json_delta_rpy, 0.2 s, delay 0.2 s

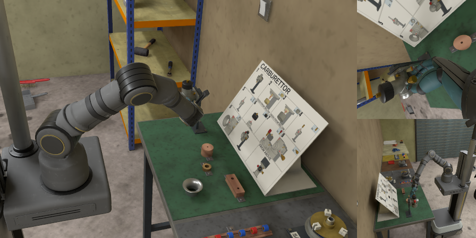R 523 255 158, 0 100 1, 52 1 -86, 25, tips 13 20 105, 20 58 105, 6 58 105. Base. Camera 89 -865 903, 27 78 -56, 95 -29 6

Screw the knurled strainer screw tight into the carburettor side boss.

{"arm": {"position": {"x": 0.5, "y": 0.6, "z": 0.1}, "rotation": {"roll": 0.1, "pitch": -11.4, "yaw": -0.2}}}
